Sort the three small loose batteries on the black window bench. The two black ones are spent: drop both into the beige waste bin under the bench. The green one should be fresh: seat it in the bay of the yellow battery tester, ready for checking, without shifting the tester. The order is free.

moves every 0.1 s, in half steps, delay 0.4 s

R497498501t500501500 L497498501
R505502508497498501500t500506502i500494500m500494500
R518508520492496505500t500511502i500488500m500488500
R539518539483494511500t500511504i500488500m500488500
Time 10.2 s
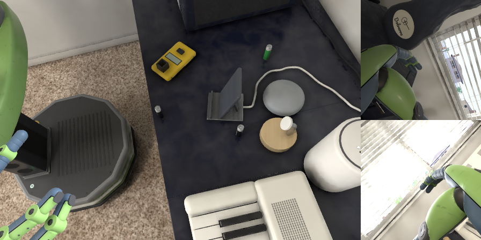C565 R450567269567498574570470435118t515472641i523610644m506610644e360494262 L459562417569492428428482433118t515527641i523390644m506390644e343492452

R556526554475492514500t500512501i500488500m500488500
R568534569470490516500t500510500i500488500m500488500
R576538576466490517500t500505498i500488500m500488500
R580540582463490518500t500504499i500488500m500488500
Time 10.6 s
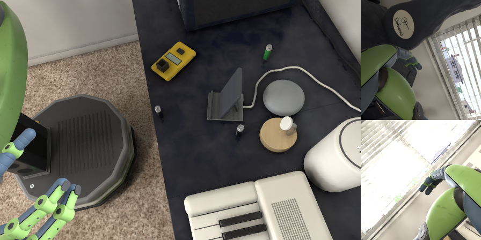C565 R452568271566502575572469437106t515481643i523601644m506602644e361494262 L459562417569492428428482433118t515527641i523390644m506390644e343492452

R583540584461490517500t500506501i500488500m500488500
R583542586462490515500t500508499i500488500m500488500
R581542585461490513500t500508499i500488500m500488500
R581542585460490510500t500506500i500494500m500489500
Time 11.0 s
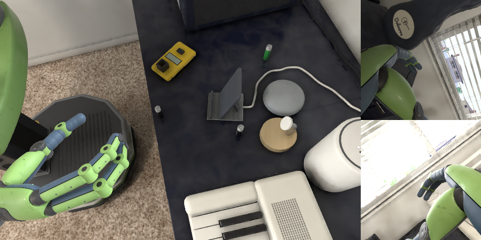C565 R465576284560522577578466448080t515491644i523586644m506587644e364494262 L459562417569492428428482433118t515527641i523390644m506390644e343492452

R580542587458490509500t500510501i500495500m500495500
R579542589458490508500t500512502i500496500m500497500
R579542589459490506500t500512501
R579544589461490502500t500503500i500497499m500498499
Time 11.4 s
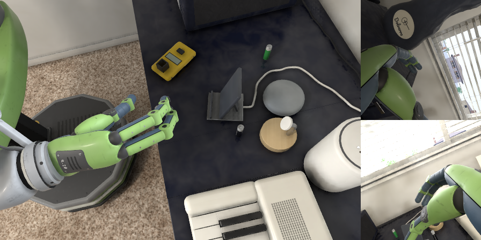C565 R480585299552546572585463462059t515498644i523571644m506571644e372496262 L459562417569492428428482433118t515527641i523390644m506390644e343492452

R579544590460490499500t500510502i499492498m500495499
R578546592460490499500t500503500i500501500m500500501
R578546592458492497500t500508501i500498500m500499500
R576546592459492495500t500499499i501504501m500503500
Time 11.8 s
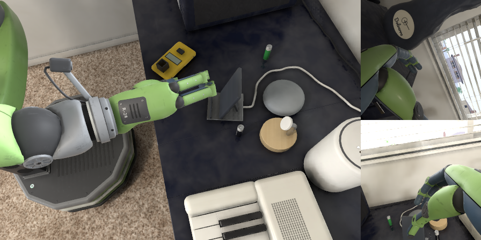C565 R495594314544565561589460478040t515511646i523566644m506567644e384500263 L459562417569492428428482433118t515527641i523390644m506390644e343492452

R576546592461492491500
R576546592461490489500
R576548592461490489500
R571546588462490487500
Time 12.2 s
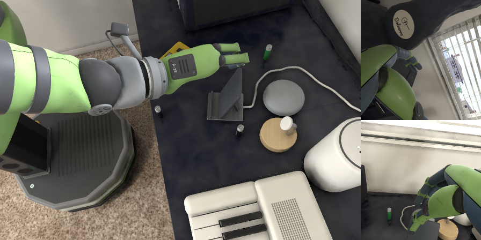C565 R510604330541579546590457495032t515518647i523564643m506565644e401506271 L459562417569492428428482433118t515527641i523390644m506390644e343492452

R564544583465492486500
R555536568471494487500
R542528553479496488500
R527516530487498490500
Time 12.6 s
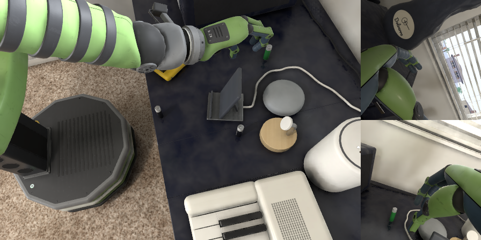C565 R524613345542586529588453512036t515515646i523566644m506567643e415512289 L459562417569492428428482433118t515527641i523390644m506390644e342492452

hold
hold
R499498497500500500500
hold
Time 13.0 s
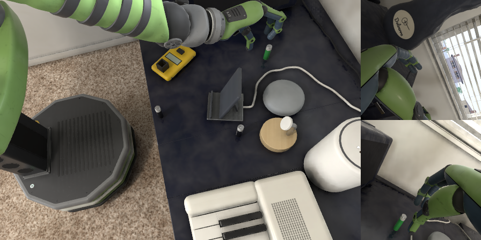C565 R534620357547587516584450524036t515515646i523566644m506567643e423520307 L459562418569492428428482433118t515527641i523390644m506390644e342492452

R498498499
hold
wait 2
R497496497
hold
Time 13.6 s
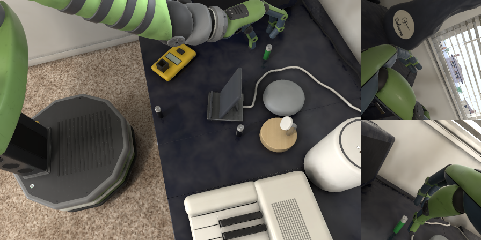C565 R535620358548587514583450525036t515515646i523566644m506567643e424521310 L459562418569492428428482433118t515527641i523390644m506390644e342492452

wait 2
R509512505
R520526510
R531542514
R533548515
R527546513
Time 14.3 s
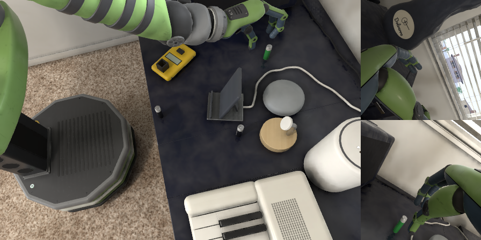C565 R535620357548586514583450525036t515515646i523566644m506567643e424521310 L459562418569492428428482433118t515527641i523390644m506390644e342492452

R518540509
R510534506
R506532502
R502520501
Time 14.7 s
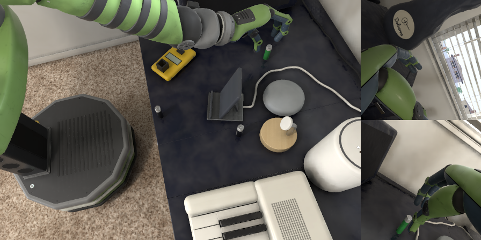C565 R540627360548587514583450525036t515515646i523566644m506567643e429528313 L459562418569492428428482433118t515527641i523390644m506390644e342492452

hold
R498498499
Rt500503500i500498500m500498500
Rt500509500i500492500m500492500
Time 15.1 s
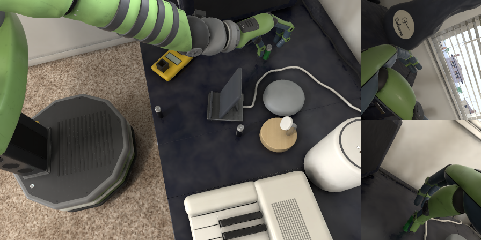C565 R543634361548587514583450525036t515515646i523566644m506567643e433534315 L459562418569492428428482433118t515527641i523390644m506390644e342492452

Rt500512500i500488500m500489500
Rt500512499i500488500m500488500
Rt500503500i499499500m500499500
Rt500505500i499498498m500500499
